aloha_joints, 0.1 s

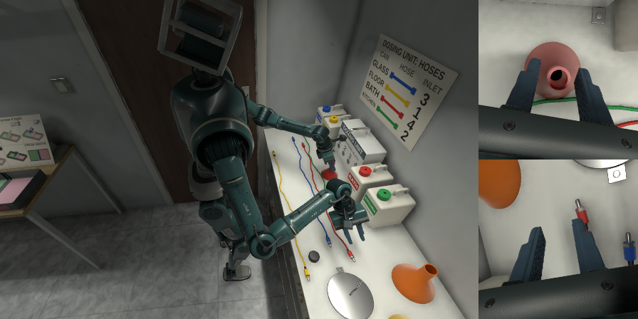R joints 11 34 -12 106 6 -98 111, 457 -404 110, 29 -44 -85, -93 6 -35, 30. L joints 44 2 -55 69 21 -75 35, 562 -22 72, 41 -12 -91, -27 -96 0, 38. Torso joints 489. Base. Camera 51 -711 875, 6 72 -69, 98 -16 -7
[0.760, 0.030, -0.955, 1.209, 0.373, -1.305, 0.604, 0.34, 0.190, 0.589, -0.207, 1.856, 0.099, -1.707, 1.940, 0.28, 0.489, 0.000, 0.000, 0.000]

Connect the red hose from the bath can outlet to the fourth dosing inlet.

[0.762, 0.036, -0.951, 1.234, 0.376, -1.327, 0.607, 0.34, 0.190, 0.589, -0.207, 1.856, 0.098, -1.707, 1.940, 0.28, 0.489, 0.000, 0.000, 0.000]
